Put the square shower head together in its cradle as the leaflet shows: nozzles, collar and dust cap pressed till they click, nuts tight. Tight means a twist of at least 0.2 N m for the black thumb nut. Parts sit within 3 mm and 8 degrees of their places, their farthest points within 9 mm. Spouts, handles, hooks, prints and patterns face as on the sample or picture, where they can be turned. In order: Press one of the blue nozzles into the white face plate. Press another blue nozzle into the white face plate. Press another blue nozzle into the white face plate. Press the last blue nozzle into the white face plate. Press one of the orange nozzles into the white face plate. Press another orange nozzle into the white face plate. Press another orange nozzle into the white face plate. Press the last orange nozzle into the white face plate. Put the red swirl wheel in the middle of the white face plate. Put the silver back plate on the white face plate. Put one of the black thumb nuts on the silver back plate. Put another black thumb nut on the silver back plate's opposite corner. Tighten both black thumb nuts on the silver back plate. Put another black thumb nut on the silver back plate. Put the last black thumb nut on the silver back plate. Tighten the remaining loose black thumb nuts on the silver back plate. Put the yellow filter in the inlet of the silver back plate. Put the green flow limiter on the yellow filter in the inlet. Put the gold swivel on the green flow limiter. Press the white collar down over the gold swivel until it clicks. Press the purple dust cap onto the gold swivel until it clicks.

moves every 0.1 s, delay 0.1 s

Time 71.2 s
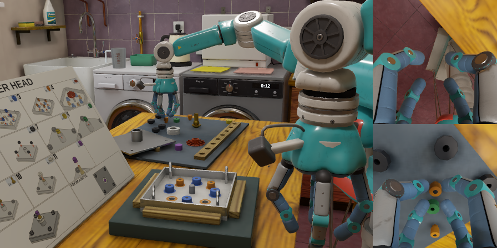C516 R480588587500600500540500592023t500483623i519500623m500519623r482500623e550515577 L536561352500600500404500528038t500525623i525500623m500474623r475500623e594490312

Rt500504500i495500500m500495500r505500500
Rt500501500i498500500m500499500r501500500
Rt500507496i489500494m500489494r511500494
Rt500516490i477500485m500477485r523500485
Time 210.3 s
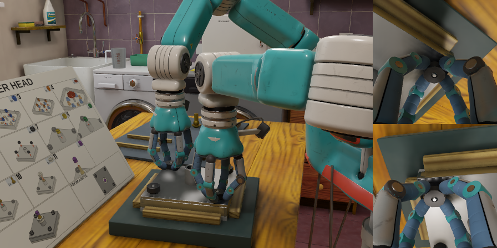C516 R490580448500600500535500406021t500483623i516500622m500517623r482500623e521488503 L513579413500600500586500449020t500516623i517500623m500483623r484500623e541519346

R502499499500496500500t500498500i503500500m500502500r498500500 L501499500500497500500t500502500i502500500m500498500r498500500
R502499500500463500500t500497500i504500500m500503500r498500500 L501499501500462500500t500504500i503500500m500497500r496500500e501493501
R501499500500449500500t500494500i506500500m500506500r495500500 L501499501500449501500t500507500i506500500m500495500r494500500
R501498500500447500500i506500501r495500500 L501499500500447501500t500508500i507500500m500494500r493500500
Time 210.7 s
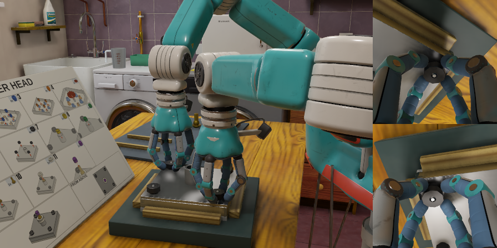C516 R490580448500600500548500412027t500479623i519500623m500519623r479500623e521488503 L513579413500600500592500462026t500520623i520500623m500480623r480500623e541519346

R501499501500447500500m500505501r497500500 L501499500501447500500t500505500i505500500m500496500r495500500
R500498501500447500500r498500500 L500498500501447500500t500502500i504500500
R500498500500447500500m500502500 L500498500500447500500e502491501
R501498500500447500500i501500500 L501498500500447501500t500499500i501500500
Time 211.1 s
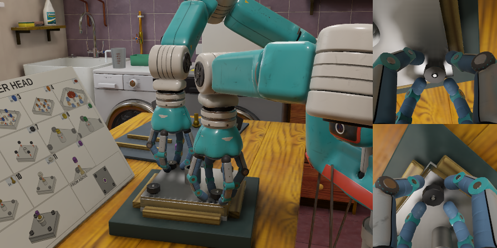C516 R490580448500600500596500473036t500475624i524500623m500525623r475500623e517493508 L513579413500600500592500538037t500526623i526500623m500475623r475500623e542517346

R501499500500447500500e495510506 L501499500500447501500i499500500
R501499500500448500500 L501499500501447500500i499500500
R501498500500447501500 L501498500501447500500
R501498501500446501500 L501498500500447501500e502490503
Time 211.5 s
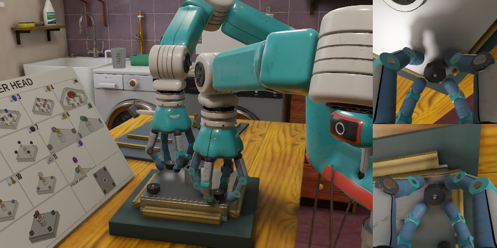C516 R490580448500600500587500549037t500475624i525500623m500525623r475500623e515498511 L513579412500600500538500593036t500525623i525500623m500475623r475500623e542513347

R501499501500447500500 L501499501500448501500
R501499500500447500500 L501498501501447500500
R500498500500447500500e497507503 L501499500501446500500
R500498500501447500500 L500498500500447500500
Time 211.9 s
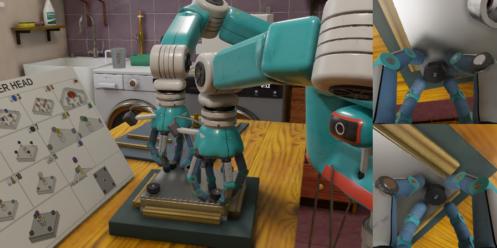C516 R490580448500600500527500596037t500475624i525500623m500525623r475500623e513503514 L513579413500600500461500592036t500525623i525500623m500475623r475500623e543510348

R501498500500447500500 L501498500500447500500e503488504
R501500500500447500500 L501499501500447501500
R501499501500448500500 L501498500500448501500
R501498500500447500500 L501498500501447500500
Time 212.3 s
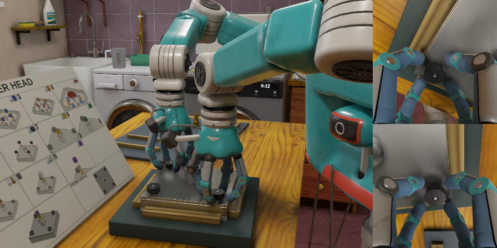C516 R490580448500600500451500587037t500475624i525500623m500525623r475500623e511506515 L513579413500600500408500538036t500525623i525500623m500475623r475500623e544505350

R501498500500447500500 L501498500501447500500
R501499500500446500500e498506501 L501499500500446500500e503488508
R501499501500447500500 L501499501500447500500
R501498500500447501500 L501498501500447500500
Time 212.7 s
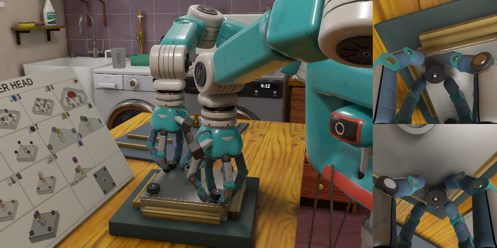C516 R490580448500600500404500527037t500475624i525500623m500525623r475500623e510510517 L513579413500600500408500461036t500525623i525500623m500475623r475500623e545501352

R500498500501447501500 L501498500501447500500
R500498500501446500500 L501498500501446501500
R501498500500447500500e499504501 L501498500500447501500
R501499501500447500500t500506500i495500500m500496500r505500500 L501499501500447500500t500494500i495500500m500505500r504500500e505486513
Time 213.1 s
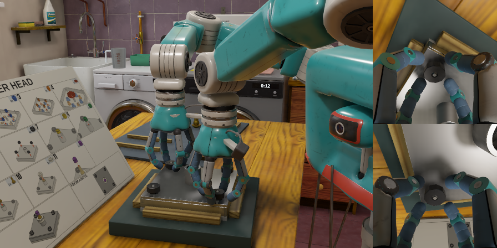C516 R490579448500600500413500451037t500475624i525500623m500525623r475500623e509513517 L513579413499600500462500407036t500525623i525500623m500475623r475500623e547496355

R501498500500447500500 L501499500501447500500
R501499500501455500500t500506500i494500500m500496500 L500498500501455500500t500494500i495500500m500505500r504500500
R501499500501474500500t500506500i494500500m500496500r505500500 L501498500500475500500t500494500i495500500m500506500r504500500
Rt500506500i494500500m500496500r505500500 Lt500494500i495500500m500505500r504500500
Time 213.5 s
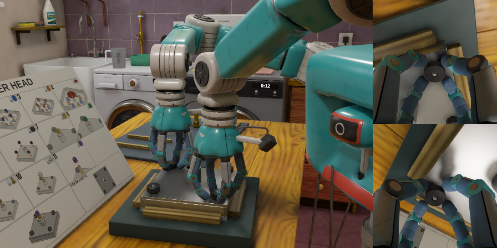C516 R490580448500600500464500407027t500481624i520500623m500522623r479500623e509515518 L513579413500600500530500405026t500519624i521500623m500480623r478500623e549490360

Rt500506499i494500499m500496500r505500500 L501499500500499500500t500500499i495500500m500506500r504500500
Rt500501499i494500499m500495500r505500500 Li499500500m500501499r504500500
Rt500500499i499500499m500495500r500500499 Lr505500500
R501499500499508500500t500509496i489500495m500491496r511500495 L501499500500509500500t500491497i490500496m500511495r507500497
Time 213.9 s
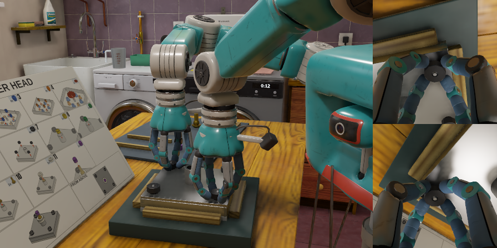C516 R490579448500600500466500406022t500483624i517500624m500518624r482500624e508516518 L513579413500600500532500405024t500519623i519500624m500482624r482500623e549490360

R501499500499528500500t500519490i476500486m500479487r523500486 L501499500500529500500t500483492i478500488m500523488r518500489
R501499500500546500500t500527483i466500475m500469477r534500476 L501499500499545500500t500479489i471500482m500529482r526500483
R501498500500552500500t500527482i465500472m500467474r535500474e502491497 L501499500499552500500r525500484
R500498500500554500500m500467475 L501498500499553500500i474500484r524500485
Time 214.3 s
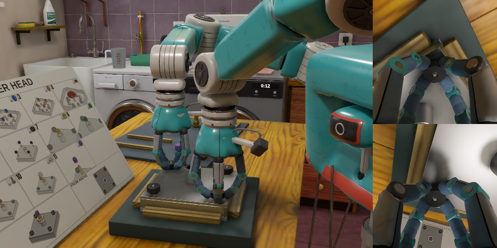C516 R490580448500600500428500431018t500485623i515500623m500517622r484500623e509515518 L513579413500600500486500401019t500516623i516500623m500484623r484500622e548493358

R500498500500554501500 L501498500500553500500
R501498500500553501500 L501499500500553500500
R501498501499553500500 L501499500500554500500
R501498501499553500500e503490499 L501499500499553500500
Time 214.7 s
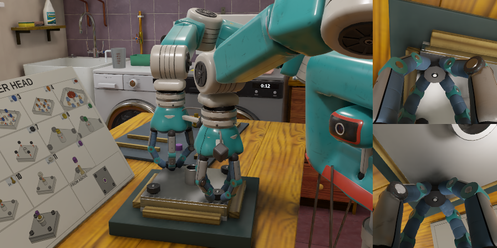C516 R490580448500600500400500503018t500486623i515500623m500517622r484500622e509512517 L513579413500600500420500441019t500516623i516500623m500484623r484500622e546499353

R501498501500553500500 L501499500499553500500
R501498501500553500500 L501499500499553500500
R501498501500554500500 L501499500500553500500
R502498501500553500500 L501499500500553500500t500479488i473500482m500529481r525500484e498508496
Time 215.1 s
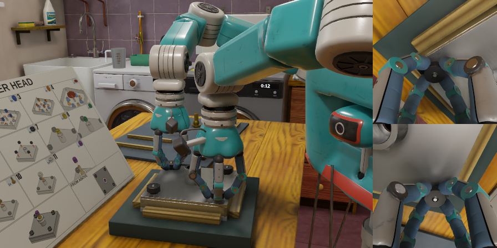C516 R490580448500600499432501573018t500486623i515500623m500516622r484500622e510509516 L513579413500600500401500515019t500516623i516500623m500484623r484500622e544504351

R502498501500553500500 L501499500500553500500t500481489i474500484m499528483r524500486
R502498501500553500500e504489496 L501499500499553500500t500478487i471500481m499531480r527500483
R502498501500553500500 L501499500499553500500t500481489i474500484m499528483r523500486
R503498501500553500500 L501499500500553500500t500478487i471500481m499531479r527500483
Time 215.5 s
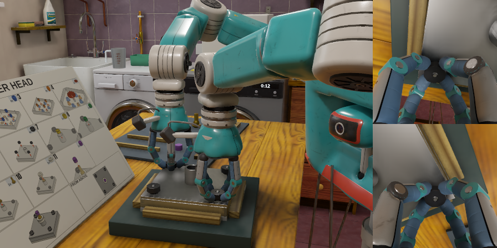C516 R490580448500600499503501600018t500486623i515500623m500516622r484500622e512505515 L513579413500600500440500580019t500516623i516500623m500484623r484500622e544508349

R503498501500553500500 L501499500500553500500m499531479
R503498501501553499500e505488493 L501499500500553500500t500479488i473499483m499529481r525499485
R503499500500553499500 L501499500499554500500t500477485i470499479m499532477r528499481
R503499500500553500500 L501499500499553500500t500475484i467499476m499535474r531499478e499506498
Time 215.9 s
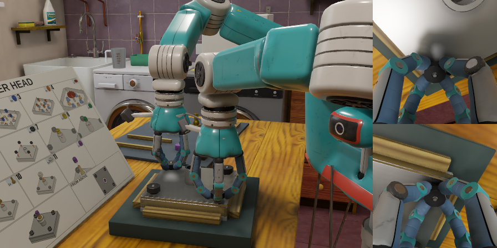C516 R490580448500600500573500568018t500486623i515500623m500516622r484500622e513501513 L513579413500600500515500599019t500516623i516500623m500484623r484500622e543512347

R504498500500553500500 L501499500500553500500t500474482i466499474m499536472r532499476
R504499500500553499500 L501499500500553500500t500478486i471499480m499531478r527499482
R504499499500554499500 L501499500499554500500t500481489i475499484m499527482r523499486
R504499499500553499500e507487489 L501499500499553500500t500478487i472499481m499530479r526499483
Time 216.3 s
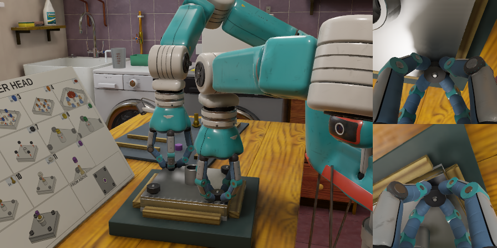C516 R490580448500600500600500497018t500485623i515500623m500516622r484500622e516496510 L513579413500600500580500559018t500516623i516500623m500484623r484500622e542515346

R504499499500554499500 L501499500500553500500t500476485i469499478m499533476r529499480
R504499499500546500500 L501499500500545500500t500474482i466499474m499536472r532499477
R503499499500526500500 L501499500499526500500i466499474m499536472r532499477
R503499499500510499500 Li466499474m499536472r532499477
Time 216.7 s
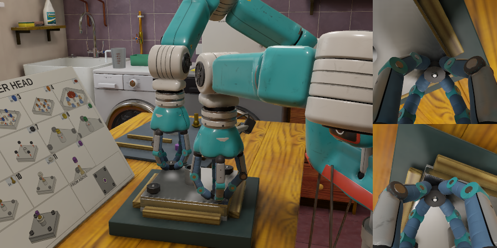C516 R490580448499600500576501435018t500485623i515500623m500516622r484500623e518491506 L513579413500600500600500496019t500516623i517500623m500484623r484500622e542518346

R501498500500499500500 L501498500500499500500t500477485i470499479m499532477r527499482
Lt500477486i470499480m499532477r527499482
Li470499480m499532477r527499482
Li470499479m499533476r527499482
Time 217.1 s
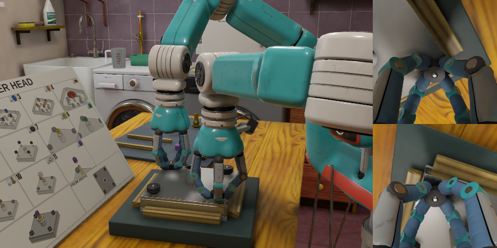C516 R490580448499600500577501436018t500485623i515500623m500517622r484500623e519491506 L513579413500600500600500494019t500516623i517500623m500484623r484500622e541519346

Li470499479m499533476r527499482
Ri466499473r534499475 L501499500500502500500t500475483i467499476m499535473r530499479
L501499500500517500500t500474482i466499474m499536471r531499477
L501499500500534500500i466499474m499536471r531499477
Ri466499473r534499475 L501499500499543500500t500476484i469499478m498534475r528499481
Ri466499473r534499475 L501498500499545500500t500475483i467499476m499536472r531499478
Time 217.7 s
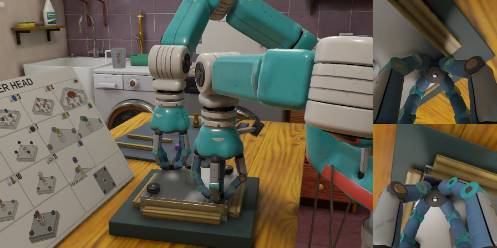C516 R490580448499600500577501436018t500485623i515500623m500517622r484500623e519491506 L513579413500600500595500469017t500515622i515500622m500484623r484500622e541520346

Ri466499473r534499475 L501498500499547500500i467499476m498536472r530499479
Ri466499473r534499475 L501499500500545500500i467499476m498536472r531499479
R501498500500500500500i466499473r534499475 L501499500500486500500i467499476m498535473r531499479
Ri466499473r534499475 Li467499476m498536472r531499478
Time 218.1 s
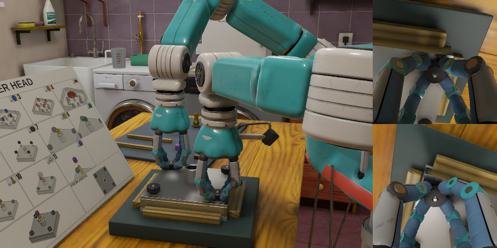C516 R490580448499600500577501436018t500485623i515500623m500517622r484500623e519491506 L513579413500600500558500418017t500515622i515500622m500484623r484500622e541522345

Ri466499473r534499475 Li468499476m498536472r531499478
Ri466499473r534499475 Li468499476m498536472r531498478
Ri466499473r534498475 Li468498476m498536472r531498478
R501498500500501500500t500517491i477499486m500478487r523499487 L501498500500499500500t500484491i479499488m499524486r520499489
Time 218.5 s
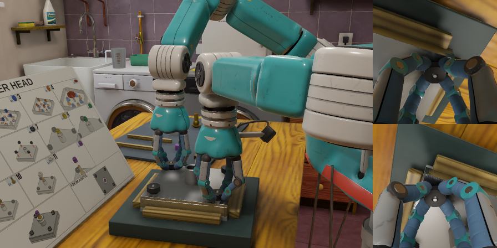C516 R490580448499600500578501437018t500485623i515500623m500517622r484500623e519491506 L513579413500600500578500437017t500515622i515500622m500484623r484500622e541522346

R501497500500498500500t500503499i495500499m500496499r504500499 L501497500500496500500t500497499i496500499m500505499r504500499
R501497500500496500500t500499500i501500500m500501500r499500500 L501497500500494500500t500501500i501500500m500499500r499500500
Rt500498500i502500500m500502500r498500500 Lt500502500i502500500m500498500r498500500
Rt500497499i503500499m500503499r497500499 Lt500503499i503500499m500497499r497500499
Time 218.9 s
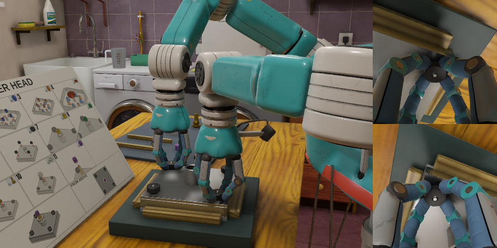C516 R490579448499600500580501440021t500484624i516500624m500518623r482500624e518491506 L513579413500600500580500440020t500517623i517500623m500483624r483500623e541521346

Rt500494499i506500499m500506499r494500499 L501498500500499500500t500506499i506500499m500494499r494500499
Rt500491499i509500499m500509500r492500500 Lt500508500i508500500m500492499r492500500
Rt500493500i507500500m500506501r494500500 Lt500506501m500494500r494500501
Rm500503501
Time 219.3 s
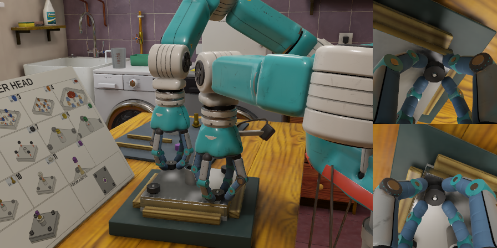C516 R490579448499600500580501440032t500478623i522500623m500523622r477500623e518491506 L513579413500600500581500441032t500523622i522500622m500478623r478500622e541521346

Rr499500500
R501492500 L501493500
R501483501t500502500i499500500m500498500r501500500 L501484500
R504474509t500505498i494500498m500493498r506500498 L502472498
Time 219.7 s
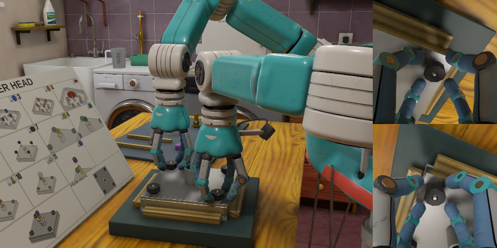C516 R490578448499600500580501440039t500474623i526500623m500526623r474500623e519491507 L513578413500600500581500441038t500526623i526500623m500475623r474500623e541521346

R508468520500498500500t500501500i499500500m500499500r500500501 L503463494
R513475534500497500500t500506498i491500497m500491497r509500497 L507467484500497500500
R517489545500497500500t500499501i502500501m500502501r499500501 L511480473500494500500e516486475
R518499549500496500500i502500501m500502501 L513491466500493500500e519492469
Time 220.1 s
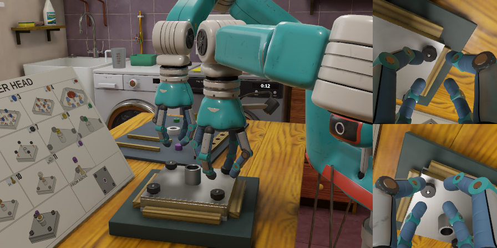C516 R492568457499600500581501442032t500477622i522500622m500522622r477500622e523485517 L514565409500600500582500443038t500526623i526500623m500474623r474500623e544514343

R519501551500496500500 L514495464500492500500
R519501551500497500500 L515497464500492500500
R519501551500497500500 L515497464500493500500
R519501551500496500500e524515553 L514497464500493500500
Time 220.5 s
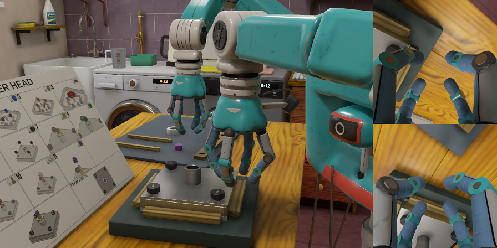C516 R500568478499600500584501446034t500476623i524500623m500524623r476500623e531484538 L520563394500600500588500452038t500526623i526500623m500474623r474500623e553512329

R519501551501496500500e525523553 L514498464500493500500
R518502551501496500500e529529553 L514498464500493499500
R518502550500497500500 L514497464500493499500
R518501551500497499500 L515497463500493500500
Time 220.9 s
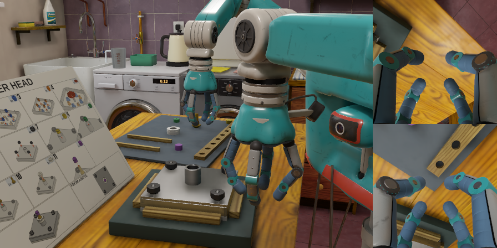C516 R508569500499600500587501451034t500476623i524500623m500524623r476500623e542493561 L525563378500600500592500462038t500526623i526500623m500474623r474500623e564513317

R518500551501496499500 L515497464500493500500
R518501551501496500500 L514497464500493500500
R518502551500497500500 L513498464499493500500e534497484
R518502551500497500500 L512498469499494500500
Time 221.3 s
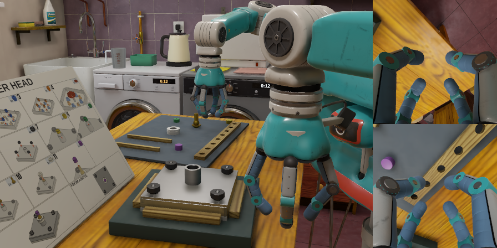C516 R515570523499600500590500456034t500476623i524500623m500524623r476500623e561508579 L531562362500600501596500472038t500526623i526500623m500474623r474500623e579513307

R518501551501497500500 L510498476500495500500
R518501551501496500500 L506498486500497500500
R518502551500496500500e546524503
R518502551500497500500e546510499
